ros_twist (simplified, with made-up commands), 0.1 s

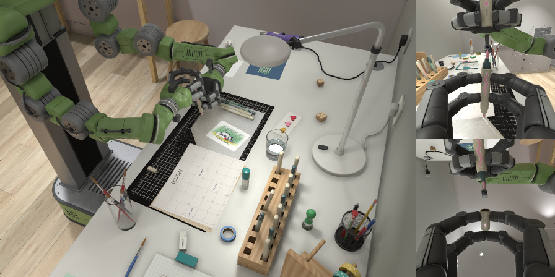R 552 11 289, 0 100 1, -100 0 -1, 9, tips 19 -12 130, 18 12 130, -18 6 130, -18 -6 130. L 559 14 171, 0 -100 -8, -100 1 -8, 9, tips 19 13 129, 18 -12 129, -18 -13 129, -18 12 129. Base. Camera 987 -783 973, -30 61 -73, 91 41 -4

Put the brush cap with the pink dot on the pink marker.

right_twist: {linear: {x: -0.001, y: 0.022, z: -0.024}, angular: {x: 0.00, y: 0.00, z: 0.00}}
right_gripper: {position: 0.000}
right_thumb: {thumb_x: 0.000, thumb_y: 0.000, thumb_z: 0.000}
right_index: {index_x: 0.000, index_y: 0.000, index_z: 0.000}
right_middle: {middle_x: 0.000, middle_y: 0.000, middle_z: 0.000}
right_ring: {ring_x: 0.000, ring_y: 0.000, ring_z: 0.000}
left_twist: {linear: {x: -0.019, y: -0.035, z: 0.044}, angular: {x: -0.21, y: 0.18, z: 0.00}}
left_gripper: {position: 0.000}
left_thumb: {thumb_x: 0.000, thumb_y: 0.000, thumb_z: 0.000}
left_index: {index_x: 0.000, index_y: 0.000, index_z: 0.000}
left_middle: {middle_x: 0.000, middle_y: 0.000, middle_z: 0.000}
left_ring: {ring_x: 0.000, ring_y: 0.000, ring_z: 0.000}
cmd_vel: {linear: {x: 0.000, y: 0.000}, angular: {z: 0.00}}
